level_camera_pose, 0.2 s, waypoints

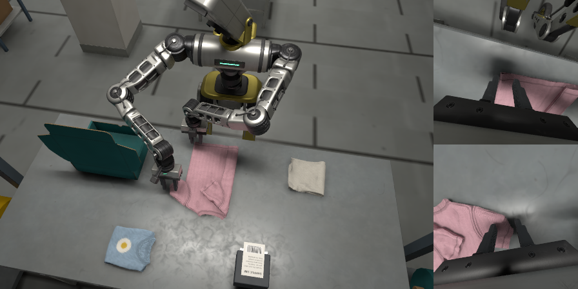R -194 1166 533, 2 96 -27, -99 7 15, 39. L -94 1174 768, 3 99 -11, 99 -5 -15, 30. Base. Camera 1207, 0 84 54, 100 0 0
R452792383502596473401507515039 L477794442503599489599495485030 B500500500

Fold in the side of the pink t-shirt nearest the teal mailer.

R452794383 L476795441504599489599495485030
